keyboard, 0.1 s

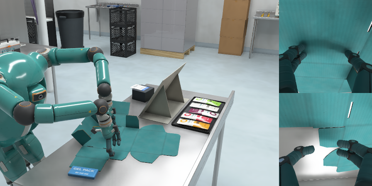R -103 752 1159, 25 96 7, 16 -11 98, 48, tips 0 -33 129, 12 32 130, -12 32 130. L -143 777 1382, 13 99 -5, 21 2 98, 95, tips 0 56 145, 12 -55 146, -12 -55 147. Base. Camera 797, 0 37 93, 100 -1 0

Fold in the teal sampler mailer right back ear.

R> d1 f7 L> z5
